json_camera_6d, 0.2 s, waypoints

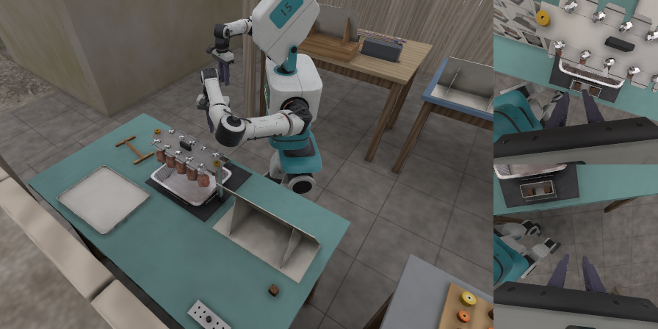R -118 -441 1570, 1 72 70, -61 -55 57, 33. L -134 -155 1324, 3 71 71, -98 -11 15, 33. Base. Camera 1091, -1 -71 -70
{"right": {"position": [-0.118, -0.441, 1.570], "rotation": [-0.792, 0.432, -0.433, -0.611, -0.549, 0.570], "gripper": 0.033}, "left": {"position": [-0.134, -0.155, 1.324], "rotation": [-0.182, 0.698, -0.693, -0.983, -0.108, 0.149], "gripper": 0.033}, "base": [0.000, 0.000, 0.000]}

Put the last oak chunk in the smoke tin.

{"right": {"position": [-0.118, -0.441, 1.569], "rotation": [-0.792, 0.432, -0.432, -0.611, -0.550, 0.570], "gripper": 0.033}, "left": {"position": [-0.145, -0.142, 1.267], "rotation": [0.049, 0.701, -0.712, -0.998, 0.064, -0.005], "gripper": 0.033}, "base": [0.000, 0.000, 0.000]}
